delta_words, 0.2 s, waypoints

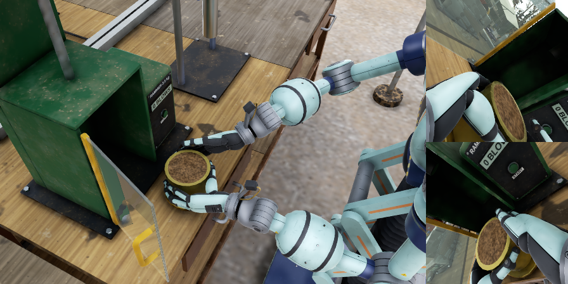R -24 751 570, -44 21 -87, -77 41 49, 29, tips 55 104 74, 26 143 97, 4 153 102, -17 145 98. L -57 771 569, -44 8 89, 88 -15 45, 96, tips 15 15 121, 21 -105 124, 4 -106 125, -13 -108 121. Camera 847, 1 75 66, 100 -1 0

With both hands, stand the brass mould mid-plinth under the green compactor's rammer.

R right 6 near 21 tipaway 1 open 1t500501500i500500500m500500500r500500500 L away 15 tipaway 0 close 5t501472504i499518504m500512501r500507502
